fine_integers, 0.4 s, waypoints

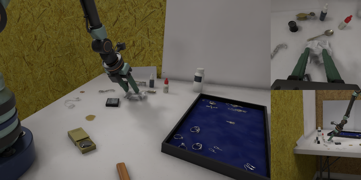R 466 -116 772, 61 -15 -78, -12 -99 10, 36. Camera -188 -404 1038, 87 36 -35, 39 -92 2
46625,-11638,77206,28423,-1281,9817,3599

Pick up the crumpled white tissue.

46497,-12101,76375,28347,-1408,9923,3599
